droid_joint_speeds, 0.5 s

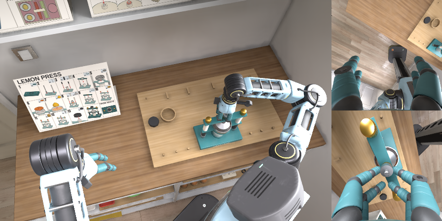R joints 68 81 -52 131 -82 104 101, 348 -294 1093, 0 0 -100, -64 77 1, 21, tips 19 -19 131, 19 19 131, -19 11 129, -19 -10 129. L joints 160 35 -129 74 -42 115 -60, 412 261 1386, 0 0 -100, 0 -100 0, 112, tips 19 66 131, 19 -66 131, -19 -66 131, -19 66 131. Torso joints 756. Base. Camera 173 210 2047, 33 -32 -89, -69 -72 0

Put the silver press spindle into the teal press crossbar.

[-0.03, 0.11, 0.02, -0.02, -0.01, -0.04, 1.76, 0.94, 0.000, 0.000, -0.001, 0.000, -0.003, -0.001, 0.000, -0.006, -0.002, 0.000, 0.007, -0.002, 0.00, 0.00, 0.00, 0.00, 0.00, 0.00, 0.00, 0.00, 0.000, 0.000, 0.000, 0.000, 0.000, 0.000, 0.000, 0.000, 0.000, 0.000, 0.000, 0.000, 0.000, 0.000, 0.000, 0.000]
